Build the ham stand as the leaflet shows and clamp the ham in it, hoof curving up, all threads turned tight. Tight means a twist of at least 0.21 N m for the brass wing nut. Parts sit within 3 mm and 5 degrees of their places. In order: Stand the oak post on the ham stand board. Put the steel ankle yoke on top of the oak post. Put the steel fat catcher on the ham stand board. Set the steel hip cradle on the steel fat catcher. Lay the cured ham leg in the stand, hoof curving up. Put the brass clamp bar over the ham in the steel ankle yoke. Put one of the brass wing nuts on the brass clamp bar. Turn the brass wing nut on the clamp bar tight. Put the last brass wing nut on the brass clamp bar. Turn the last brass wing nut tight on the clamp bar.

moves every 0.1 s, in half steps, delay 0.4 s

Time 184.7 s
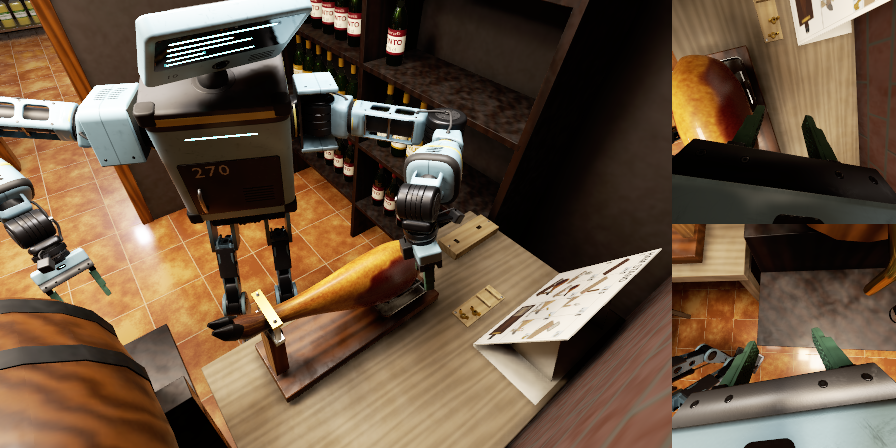C545 R354696373538586465433500425075e288602436 L554671374521597491512489401053e569621452

hold
hold
hold
hold
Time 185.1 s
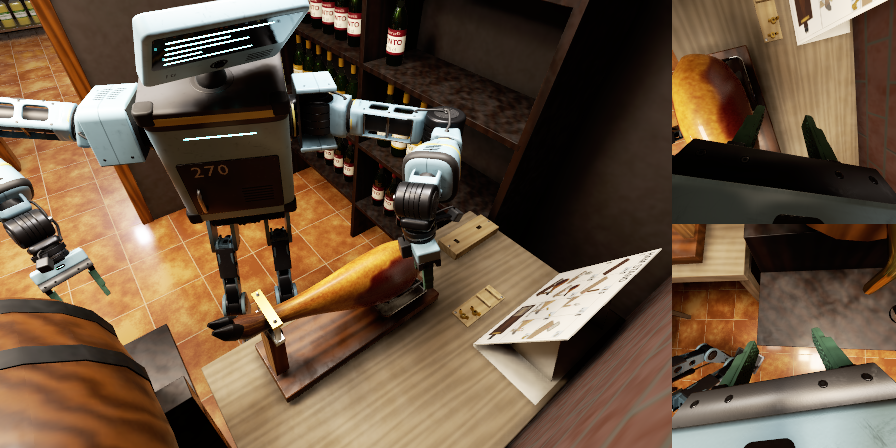C545 R352696374539585465433500425075e288602436 L552670375521597491512488401053e569620452

hold
L504502501500498500500
L524506505502492504500
L546514511501484508500
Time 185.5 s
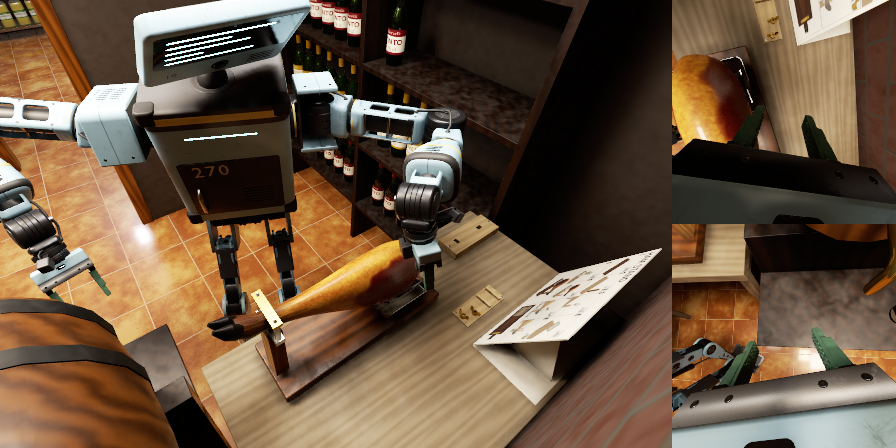C545 R352696374539585465433500425075e288602436 L552670375521597491512488401053e569620452

L567528516501476513500
L578542519502472514500
L576556518502472514500
L568568515502474511500
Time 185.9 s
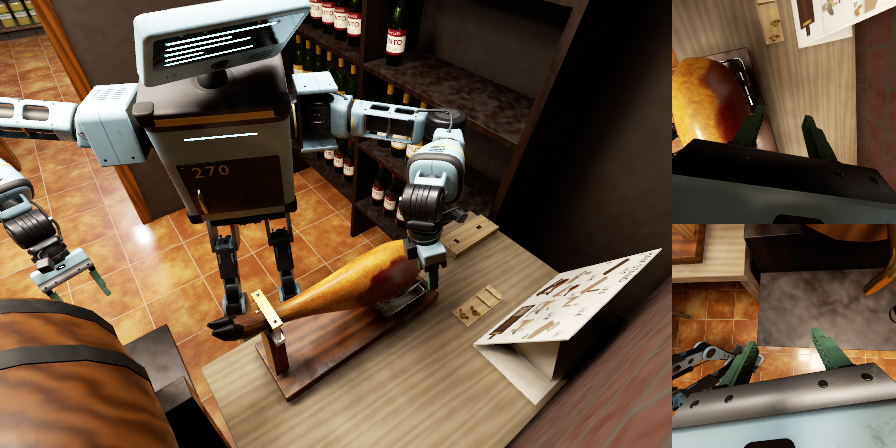C545 R352696374539585465433500425075e288602436 L558671376519598493519489402053e570621454

L557580514503478510500
L548586512501482508500
L540590509500486507500
L537592507500486507500
